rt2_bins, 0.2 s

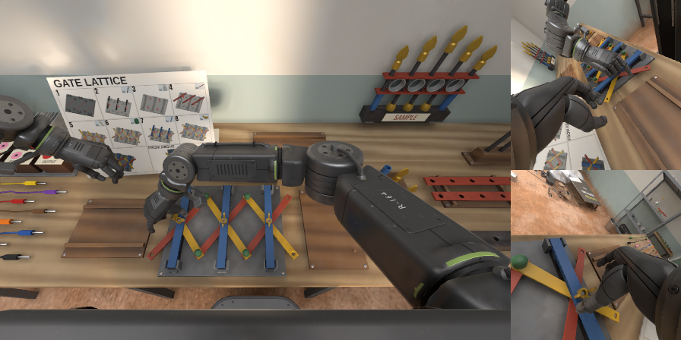R 336 227 59, 0 1 -100, -52 86 1, 51, tips 13 -4 104, 12 83 105, 5 37 62, -9 34 55, -18 33 50. L 414 362 150, 0 0 -100, 0 100 0, 20, tips 13 -23 104, 20 -56 105, 6 -56 105, -8 -34 56, -18 -33 50. Base. Head 0 55. Camera 126 3 597, 57 0 -82, 0 -100 0

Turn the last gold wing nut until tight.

0 121 127 128 127 128 127 93 128 128 128 128 128 128 128 128 128 128 128 128 128 128 128 128 128 128 128 128 128 190 128 128 128 128 128 128 128 128 128 128 128 128 128 128 128 128 128 128 128 128
